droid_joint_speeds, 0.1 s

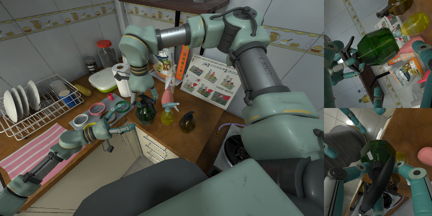R joints 107 28 -102 106 -107 99 -71, 468 -100 289, 0 0 -100, 45 -89 0, 32, tips 0 -23 146, 21 14 146, -20 14 147. L joints 38 37 -59 98 -51 41 80, 464 -15 210, 9 -100 0, 0 0 -100, 132, tips 0 74 147, 64 -37 147, -64 -37 147. Torso joints 500. Base. Head -22 49. Camera 100 -29 672, 61 -25 -75, -38 -92 0

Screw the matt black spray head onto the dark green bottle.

[0.00, 0.01, 0.00, 0.00, 0.00, 0.00, -0.01, 0.88, 0.000, 0.000, 0.000, 0.000, 0.000, 0.000, 0.000, 0.000, 0.000, 0.15, -0.35, -0.25, -0.08, -0.12, -0.37, 0.25, 0.07, 0.000, 0.000, 0.000, 0.000, 0.000, 0.000, 0.000, 0.000, 0.000, 0.000, 0.000, 0.000, 0.00, 0.00, 0.00]
